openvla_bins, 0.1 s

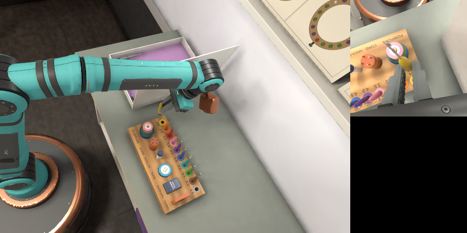R -45 -33 905, -66 43 62, -28 -90 33, 12. Camera 1743, 18 -46 -87

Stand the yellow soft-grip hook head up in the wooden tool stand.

130 133 141 124 124 128 22
